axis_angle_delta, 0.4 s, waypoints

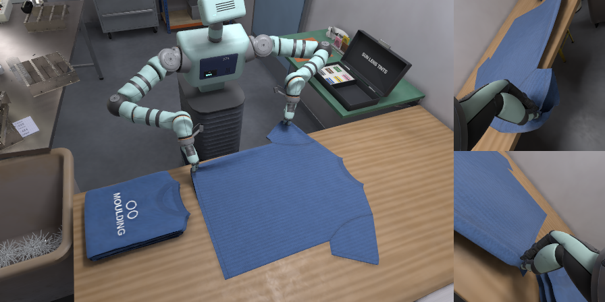R 551 -249 59, 0 0 -100, 100 1 0, 0, tips 11 33 105, 18 41 105, 3 43 105. L 423 243 61, -18 8 -98, -90 38 20, 0, tips 12 -32 104, 18 -39 104, 3 -38 105. Base. Camera 1252 -393 985, -61 25 -75, 34 94 3

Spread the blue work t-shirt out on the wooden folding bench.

right position: -4.5 0.0 0.6; rotation: -0.80 0.34 -0.49 0.1; thumb: 0.7 3.9 -2.4; index: -0.3 -2.5 -1.5; middle: 0.1 -1.3 -0.8
left position: -4.8 0.0 0.7; rotation: 0.40 0.90 -0.17 8.2; thumb: 0.6 -3.7 -2.3; index: -0.4 2.4 -1.6; middle: 0.2 1.2 -0.8
base: 0.0 0.0 0.0
